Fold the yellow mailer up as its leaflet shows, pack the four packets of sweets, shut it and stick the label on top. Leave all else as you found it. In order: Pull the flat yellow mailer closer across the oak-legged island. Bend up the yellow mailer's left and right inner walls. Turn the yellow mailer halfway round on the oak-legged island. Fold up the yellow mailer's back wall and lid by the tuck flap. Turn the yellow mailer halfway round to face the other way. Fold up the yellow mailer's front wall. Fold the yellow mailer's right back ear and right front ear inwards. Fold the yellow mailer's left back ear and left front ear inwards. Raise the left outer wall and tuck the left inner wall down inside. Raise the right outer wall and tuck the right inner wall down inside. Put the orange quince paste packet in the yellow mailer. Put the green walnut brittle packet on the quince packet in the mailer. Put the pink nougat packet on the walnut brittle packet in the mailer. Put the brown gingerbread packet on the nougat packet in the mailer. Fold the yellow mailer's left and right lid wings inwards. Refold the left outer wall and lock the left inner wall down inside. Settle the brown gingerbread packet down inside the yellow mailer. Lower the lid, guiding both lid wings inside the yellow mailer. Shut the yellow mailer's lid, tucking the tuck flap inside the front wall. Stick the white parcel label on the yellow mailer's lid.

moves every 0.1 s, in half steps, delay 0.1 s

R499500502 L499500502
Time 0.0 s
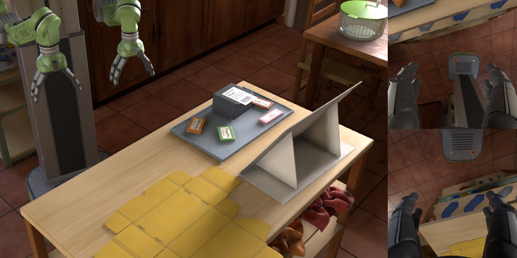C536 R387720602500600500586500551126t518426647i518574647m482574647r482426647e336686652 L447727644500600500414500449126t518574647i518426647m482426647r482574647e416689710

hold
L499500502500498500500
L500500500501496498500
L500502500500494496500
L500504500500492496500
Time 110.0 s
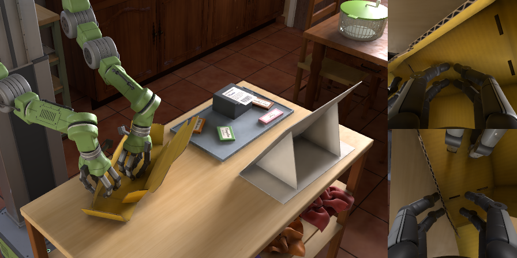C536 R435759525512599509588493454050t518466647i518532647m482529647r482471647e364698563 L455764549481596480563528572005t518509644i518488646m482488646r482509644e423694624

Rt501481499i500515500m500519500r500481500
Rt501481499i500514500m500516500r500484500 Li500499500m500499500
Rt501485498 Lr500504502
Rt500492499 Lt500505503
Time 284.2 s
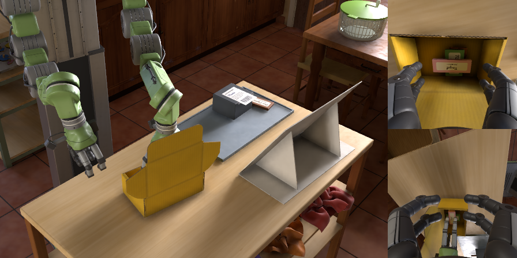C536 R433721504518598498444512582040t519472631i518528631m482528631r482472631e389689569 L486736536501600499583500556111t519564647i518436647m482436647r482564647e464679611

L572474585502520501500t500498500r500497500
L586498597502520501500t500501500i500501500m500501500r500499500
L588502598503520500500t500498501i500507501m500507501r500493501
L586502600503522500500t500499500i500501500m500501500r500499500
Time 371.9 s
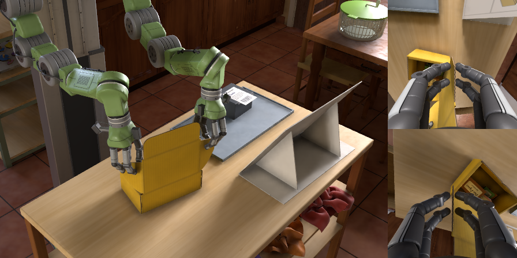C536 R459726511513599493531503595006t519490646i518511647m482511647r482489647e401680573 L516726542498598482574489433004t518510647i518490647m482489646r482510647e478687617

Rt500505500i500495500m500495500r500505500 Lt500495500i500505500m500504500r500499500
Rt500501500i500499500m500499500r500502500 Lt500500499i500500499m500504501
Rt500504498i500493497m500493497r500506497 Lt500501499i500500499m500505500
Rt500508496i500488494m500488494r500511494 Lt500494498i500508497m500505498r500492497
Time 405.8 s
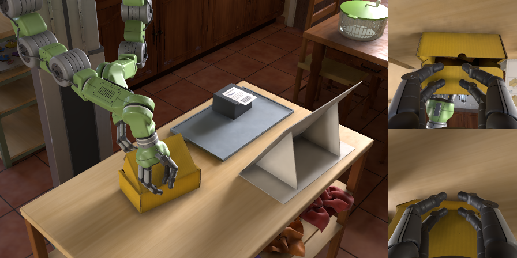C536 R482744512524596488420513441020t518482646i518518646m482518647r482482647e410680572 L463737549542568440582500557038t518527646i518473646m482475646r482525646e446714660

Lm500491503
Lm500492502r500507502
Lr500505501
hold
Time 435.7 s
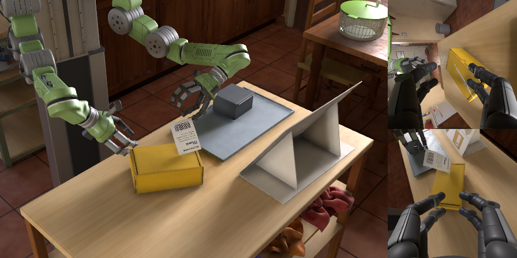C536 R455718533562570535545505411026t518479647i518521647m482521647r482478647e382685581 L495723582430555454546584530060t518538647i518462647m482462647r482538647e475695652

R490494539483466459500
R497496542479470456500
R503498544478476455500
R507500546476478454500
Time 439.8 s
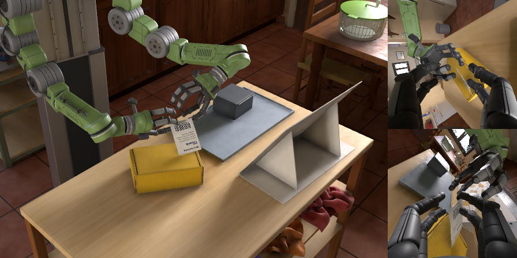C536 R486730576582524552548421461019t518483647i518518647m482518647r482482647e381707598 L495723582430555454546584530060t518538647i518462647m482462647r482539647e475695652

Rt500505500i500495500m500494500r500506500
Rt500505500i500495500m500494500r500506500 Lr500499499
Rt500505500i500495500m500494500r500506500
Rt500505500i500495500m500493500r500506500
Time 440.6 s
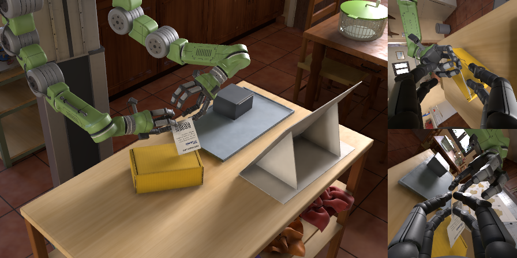C536 R486730576582524552548421461000t518494647i518508647m482507648r482493648e381707598 L495723582430555454546584530060t518538647i518462647m482462647r482537646e475695652

Rt500504497i500492496m500489495r500509495
Ri500494496m500490495r500508495
Rt500502499i500497498m500493497r500506497
Lr500500501
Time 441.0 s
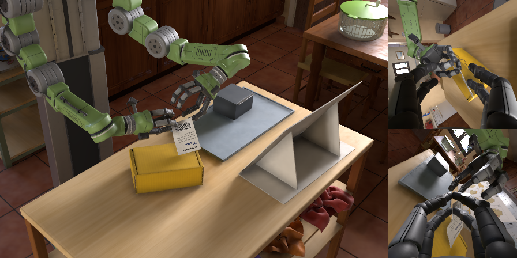C536 R486730577582524552548421461000t518494646i518507646m482506647r482493647e381707598 L495723582430555454546584530060t518538647i518462647m482462647r482538646e475695652

L498500503
L497502505
L495504507
L495506507e495494504
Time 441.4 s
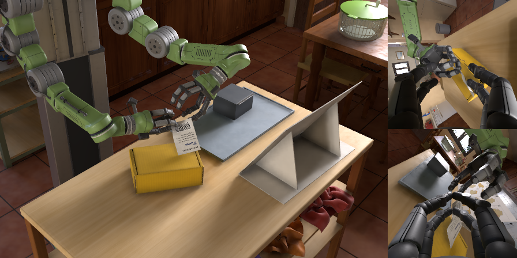C536 R486730576582524552548421461000t518494646i518507646m482506647r482493647e381707598 L495723582430555454546584530060t518538647i518462647m482462647r482538647e474696652

L494506505
L493506507
L494506505r500500499
L498500503
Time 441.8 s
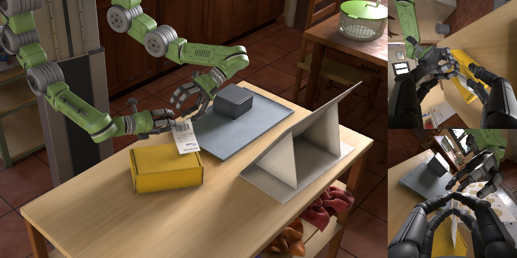C536 R486730576582524552548421461000t518494646i518507646m482506647r482493647e381706598 L494725583430555454546584530060t518538647i518462647m482462647r482538647e473695653

hold
hold
hold
hold
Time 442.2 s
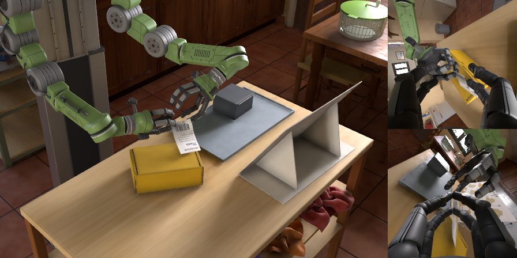C536 R486730576582524552548421461000t518494646i518507646m482506647r482493647e381706598 L494725584430555454546584530060t518538647i518462647m482462647r482538646e473695653

hold
L498498503r500499500
hold
hold
hold
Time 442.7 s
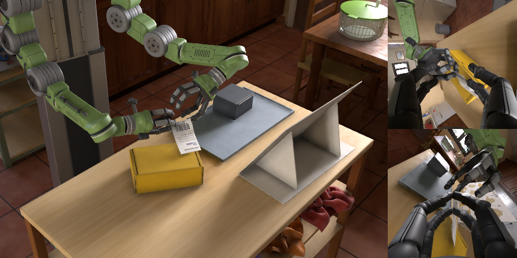C536 R486730577582524552548421461000t518494646i518507646m482506647r482493647e381706598 L494725584430555454546584530060t518538647i518462647m482462647r482538646e473695653

L497502505
L495504507
Re501502498 L496504509r500500501e495494504
L495504511e495492504
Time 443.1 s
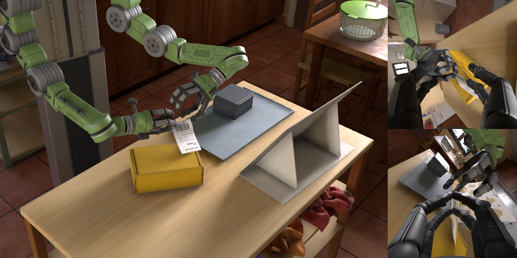C536 R486730576582524552548421461000t518494646i518507646m482506647r482493647e381706598 L494726585430555454546584530060t518538647i518462647m482462647r482538646e472695654

Re501500498 L495504511e495492504
Re501502498 L494506508e498496503
hold
hold
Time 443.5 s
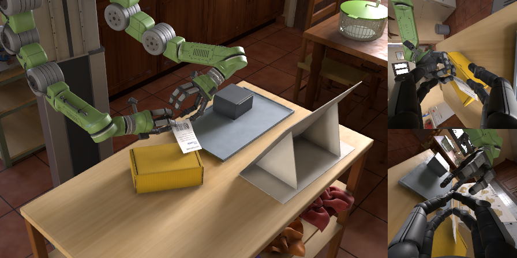C536 R486730577582524552548421461000t518494646i518507646m482506647r482493647e381706598 L493727586430555454546584530060t518538647i518462647m482462647r482538647e471694655

L499498502
Lr500500499
hold
hold
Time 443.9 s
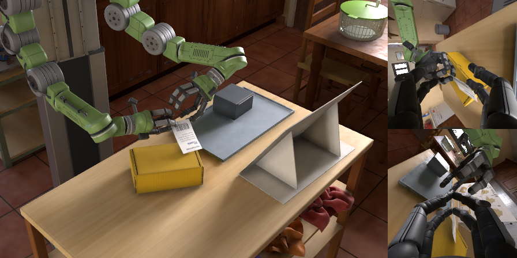C536 R486730576582524552548421461000t518494646i518507646m482506647r482493647e381706598 L494727586430555454546584530060t518538647i518462647m482462647r482537647e471694655

hold
hold
L499498502r500501500
L500498503
L502500504
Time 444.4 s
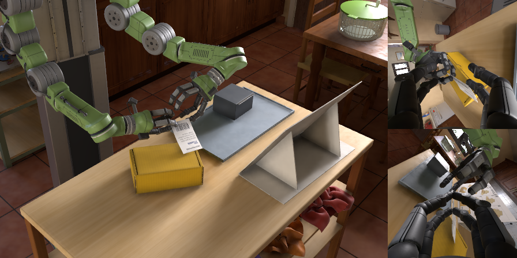C536 R486730577582524552548421461000t518494646i518507646m482506647r482493647e381706598 L494727586430555454546584530060t518538647i518462647m482462647r482537646e471694655

L502500504r500502500
L502500504
Lr500503500
L502500504r500502500
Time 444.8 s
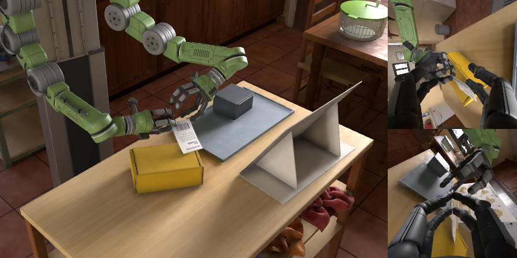C536 R486730577582524552548421461000t518494646i518507646m482506647r482493647e381706598 L494727587430555454546584530060t518538647i518462647m482462647r482538646e472694655

Lr500500501
Lr500499500
hold
hold
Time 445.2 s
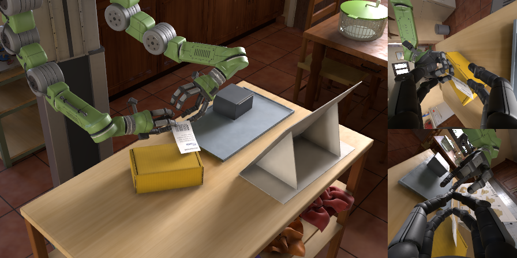C536 R486730576582524552548421461000t518494646i518507646m482506647r482493647e381706598 L495727587430555454546584530060t518538647i518462647m482462647r482538647e472693655

L511492512
L524486522
L529482525
L527482524
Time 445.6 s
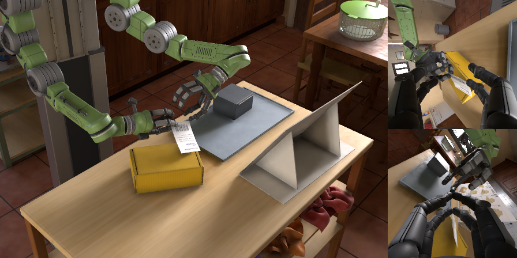C536 R486730576582524552548421461000t518494646i518507646m482506647r482493647e381706598 L498726590430555454546584530060t518538647i518462647m482462647r482538647e474690655

L527484524
R497496500 L526484523503498500500t500497500i500503500m500503500r500497500
R493488500e501502498 L518482505518486503500t500491500i500508500m500509500r500492500e508466499
R490480498e498504499 L509480487535472505500t500488500i500512500m500512500r500488500e499480494
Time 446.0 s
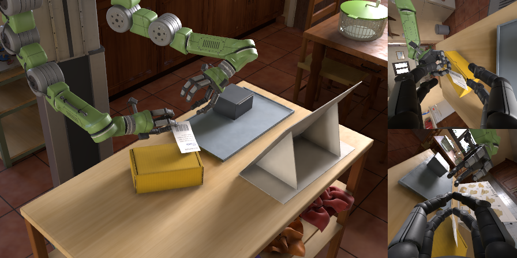C536 R486730576582524552548421461000t518494646i518507646m482506647r482493647e380706598 L504722594431555454545583533057t518536647i518463647m482463647r482537647e478682655

R488476496 L503480478544466507500t500487500i500512500m500512500r500488500e494494491
R489474495 L503480478544464507500t500488500i500512500m500513500r500488500e495498489
R487478494494500501500 L506480477544464507500t500494500i500505500m500506500r500495500e500496486
R487482491489500502500e497498500 L506480477544464507500t500496500i500505500m500506500r500495500e504488483
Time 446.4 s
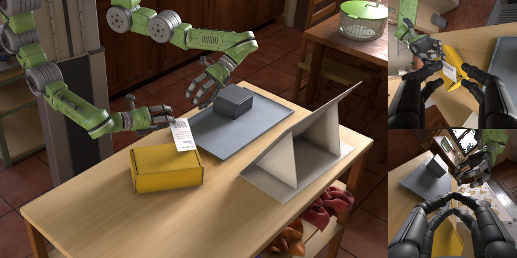C536 R484725575582524552548421462000t518494646i518507646m482506647r482493647e379706599 L506719590439566457528569567028t518521647i518477647m482478647r482523647e477680653

R489490492489500502500 L506482477544464507500t500497499i500504499m500504499r500497499e507484480
R489494492487500501500 L504482476543464505500t500493497i500509497m500509497r500491497e509482477
R490500493484500501500e497498500 L504482476541464504500t500499500i500501500m500501500r500499500e507482476
R490502493483502503500 L503484475538460505500i500500501r500500501e506488477
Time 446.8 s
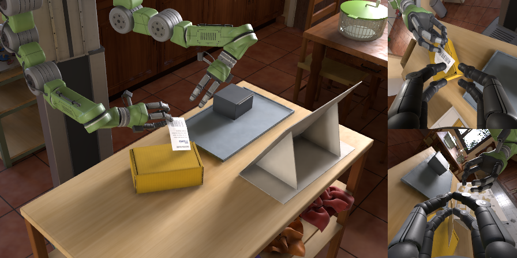C536 R482724573582531549549418470000t518494646i518507646m482506647r482493647e378706599 L508715584447578466501540592015t518515645i518484645m482485645r482516645e478676648

R490502493486502502500 L500488476535456503500e501494481
R490500493486500502500 L498490474533454499500e494496484
R490502493484500501500 L498492474533454499500t500501500e494500481
R489502495484502501500e494480505 L497492473531452497500e498500479
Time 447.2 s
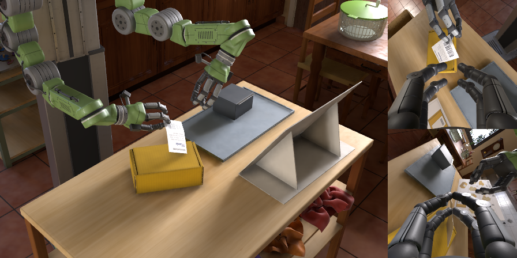C536 R480725571581538544550416479000t518494646i518507646m482506647r482493647e377706601 L509713579456585471469516594020t518518647i518482647m482482647r482519647e478675644

R489504495486502502500 L498492472531452497500
R489502492483500503500 L498492472531452497500
R486508492483500503500m500494497r500505497 L498496474531452497500
R487504491484502501500 L500492473529452496500
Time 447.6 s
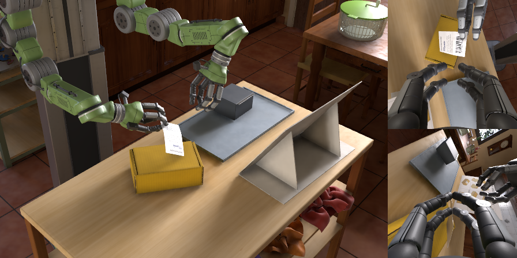C536 R478726569581544539552415489000t518494646i518507646m482506647r482493647e376703602 L510712573467592479438495578021t518518647i518482647m482482647r482519647e477672639

R487506491486502502500r500505498 L495496469526452494500
R487504491486500502500 L490500469522450493500e492498473
R487504491484500501500 L487506466519448491500
R486506492483502503500 L485508465517446490500
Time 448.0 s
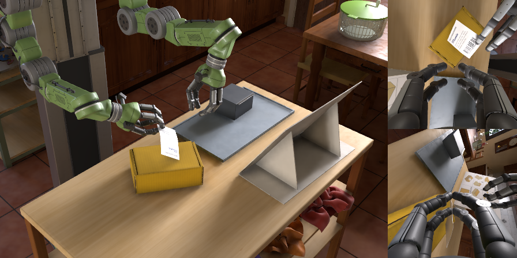C536 R475728567580549533553415498000t518494646i518507646m482506647r482493647e374705604 L509713566478596486413487548021t518518647i518482647m482482647r482519647e476670634

R486504492484502501500 L485508465516446487500
R486504492486500502500 L485510465515446486500
R487504491486500502500 L484510464514448488500
R487506491486502502500 L484510464515448489500e489500463
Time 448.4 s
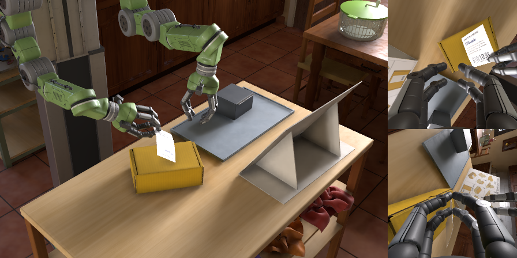C536 R473729565580553528554416506000t518494646i518507646m482506647r482493647e372705606 L506715559490599490401491514021t518518647i518482647m482482647r482519647e472669628

R487506491484502501500e491496509 L486510464515446489500e492502455
R489504492486502502500 L487510466515450489500e494502457
R492502497490500503500 L492502480509470491500e495500472
L495502497502490497500e497504493
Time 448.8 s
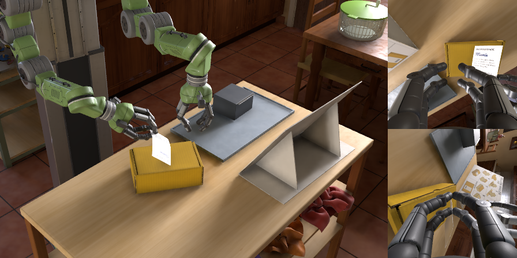C536 R470730562579557521556418513000t518494646i518507646m482506647r482493647e371705607 L504718551499600500403499477021t518518647i518482647m482482647r482519647e471669620

R499496502498500499500
hold
hold
R499500502
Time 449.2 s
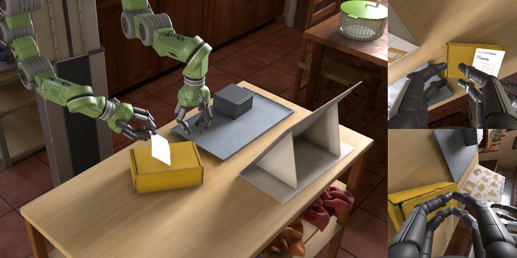C536 R470730562579557521556418514000t518494646i518507646m482506647r482493647e371705607 L504718551500600500403500475021t518518647i518482647m482482647r482519647e471669620

R499500502
R500500503
L500500503
R500500503 L500500503
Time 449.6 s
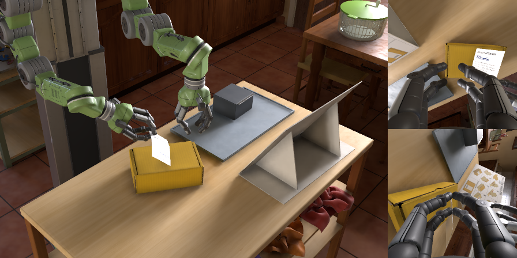C536 R470730562579557521556418514000t518494646i518507646m482506647r482493647e371705608 L504718551500600500403500475021t518518647i518482647m482482647r482519647e471669620

hold
hold
hold
R502504504m500495498 L482504495
R507510507500502500500 L466510489
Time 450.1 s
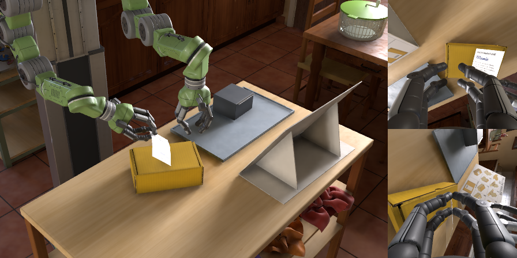C536 R471731563579557521556418514000t518494646i518507646m482506647r482493647e371705607 L503718551500600500403500475021t518518647i518482647m482482647r482519647e471669620

R509514509 L462512485
R507514507500502500500 L462512485
R504516505 L460512484500502500500
R499516502 L460512487
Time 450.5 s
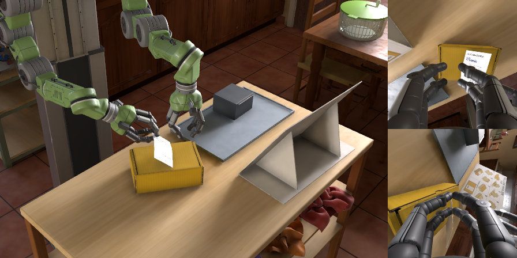C536 R473734564579558520556418513000t518494646i518507646m482506647r482493647e371706608 L495721547500600500403500476021t518518647i518482647m482482647r482519647e467670618

R496516499 L460512487
R494514498e501500498 L463514486e486514492
R493514500e499498502 L465520487
R493514500r500505498 L467524491
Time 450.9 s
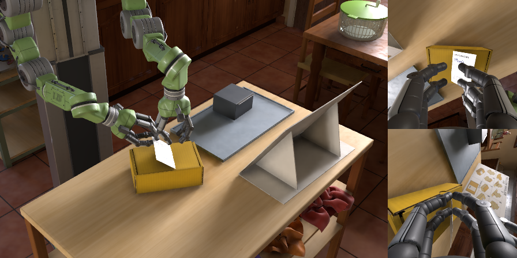C536 R472737563579558520556418513000t518494646i518507646m482506647r482493647e370707608 L488724544500600500403500476021t518518647i518482647m482482647r482519647e464672617

R493516500 L469528493
R491514499 L473528493
R493510500 L484518499
hold
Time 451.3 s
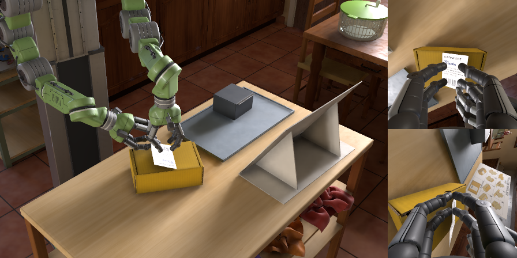C536 R470741563579557520556418513000t518494646i518507646m482506647r482493647e370707609 L482730542500600501403500476021t518518647i518482647m482482647r482519647e461675616

hold
hold
R500498503 L499498502
L499498502
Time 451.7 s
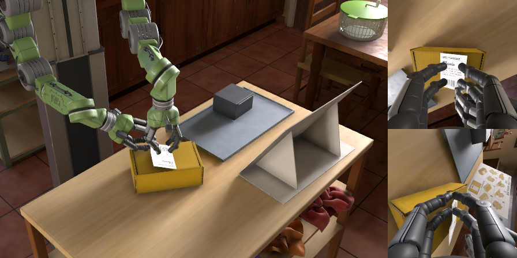C536 R470741563579558520556418513000t518494646i518507646m482506647r482493647e370707609 L482730542500600500403500476021t518518647i518482647m482482647r482519647e461675616

R500496503
hold
hold
hold
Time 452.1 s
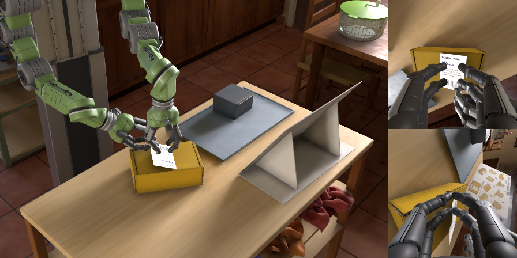C536 R470741563579558520556418513000t518494646i518507646m482506647r482493647e370707609 L482730542500600500403500476021t518518647i518482647m482482647r482519647e461675616

L499516502
L497534500
L496542502
L496538502
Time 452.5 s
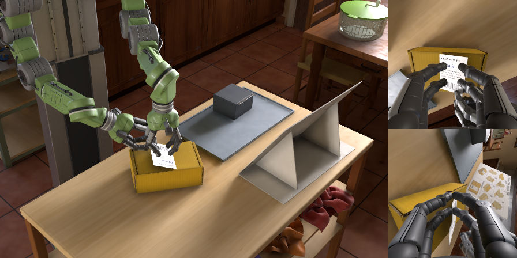C536 R470741563579558520556418513000t518494646i518507646m482506647r482493647e370707609 L481736542500600501403500476021t518518647i518482647m482482647r482519647e461678616

R498498499 L498530503
L499520502
R497498498 L499518502
R497500498 L499518502
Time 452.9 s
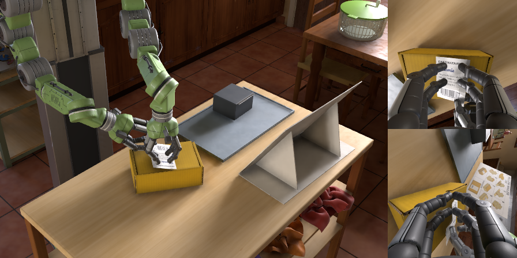C536 R470740562579558520556418513000t518494646i518507646m482506647r482493647e370707609 L481741542500600501403500476021t518518647i518482647m482482647r482519647e461680616

R498500496 L498518503
R498498496 L498516503
L500514503
R500496500 L500516503
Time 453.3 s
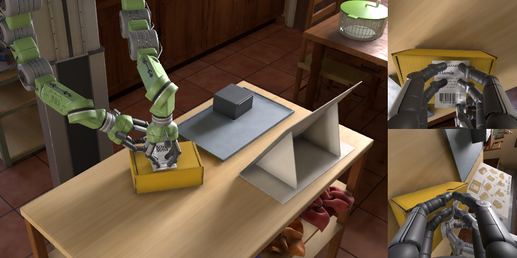C536 R470741561579558520556418513000t518494646i518507646m482506647r482492647e370707608 L481745542500600500403500476021t518518647i518482647m482483646r482518646e461682616

L500516503
L499516504r500500501
Rm500494498r500508497 Lm500498501
L499516504500502500500
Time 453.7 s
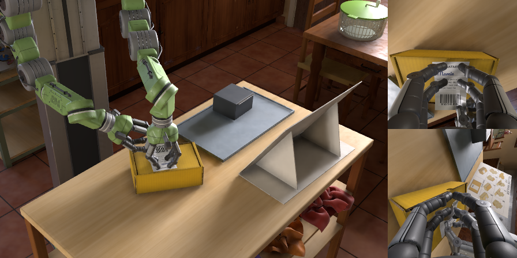C536 R470741561579558520556418513000t518494646i518507646m482505647r482490648e370707608 L481745542500600500403500476020t518518647i518482646m482483646r482518646e461682616

hold
hold
Lm500497501
Rt500499499i500499499m500499498r500505497
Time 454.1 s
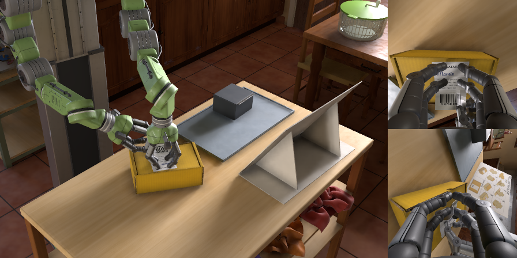C536 R470741561579558520556418513000t518494646i518507646m482505647r482490648e370707608 L481745542500600500403500477020t518518647i518482646m482483646r482518646e461682616

Rt500494500i500505500m500506499r500499498 Lr500501502
Rt500491501i500508501m500511500r500494499 Lt501500500m500497502
Rt500492501i500508501
R499498502r500497499
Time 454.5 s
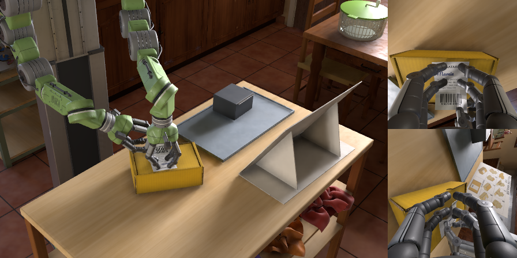C536 R470740561579558520556418513009t518487647i518512646m482511646r482484648e370707608 L481745542500600500403500477020t518518646i518482646m482482647r482517647e461682616

Rr500499498 Lm500497501
hold
Rr500502498 Lr500502501
R500498500 Li500499501
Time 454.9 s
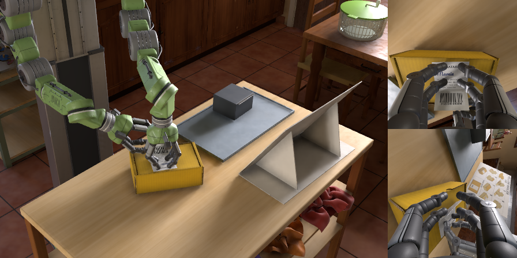C536 R470740561579557520556418514015t518484647i518516647m482516647r482482647e370707608 L481745542500600500403500477020t519518646i518482646m482482647r482517647e461682616

Lt499501500m500496501
Rr500503499
R499496502 Lt499501501
hold
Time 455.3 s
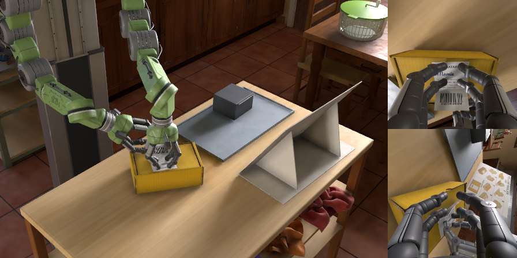C536 R470740561579558520556418513015t518484647i518516647m482516647r482482646e370707608 L481745542500600500403500477020t518518646i518482646m482482647r482517647e461682616

Rr500504499 Lr500503501
Rr500505499
hold
Rr500505499
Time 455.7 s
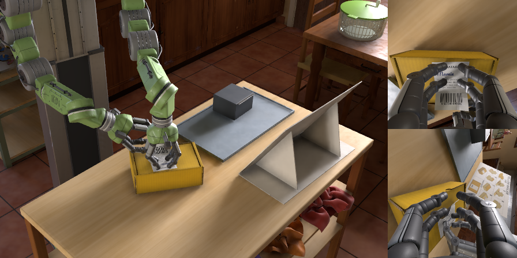C536 R470740561579558520556418513015t518484647i518516647m482516647r482483647e370707608 L481745542500600499403500477020t518518647i518482646m482482647r482518647e461682616

hold
hold
R498498503 Li500498501
R497498505
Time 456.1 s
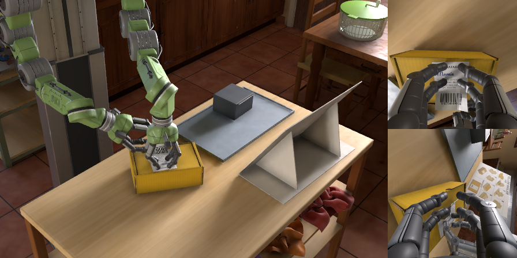C536 R470740561579558520556418513015t518484647i518516647m482516647r482484647e370707608 L481745541500600499403500477020t518518647i518482646m482482647r482518647e461682616

R497498508 Lm500497501
R496498509
R494498508 Lt501501500r500503501
R494498508
